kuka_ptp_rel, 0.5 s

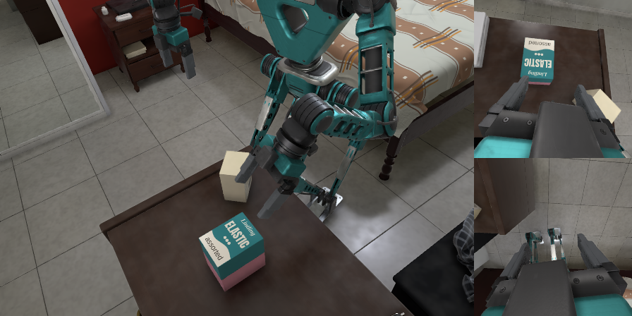R joints 97 40 -84 105 -82 99 -114, 430 -150 211, 0 0 -100, 0 -100 0, 94. L joints 42 30 -8 91 -137 89 172, 606 296 165, 60 -23 -77, -34 -94 1, 94. Torso joints 81. Camera 903 611 749, -44 -52 -73, -69 72 -10

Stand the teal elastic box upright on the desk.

R: PTP_REL {A1 -0.14, A2 0.05, A3 -0.08, A4 0.06, A5 -0.14, A6 -0.14, A7 -0.01}
L: PTP_REL {A1 3.59, A2 -1.63, A3 0.03, A4 -8.02, A5 -4.38, A6 -2.79, A7 -0.04}
SET_torso({t1 1.3})
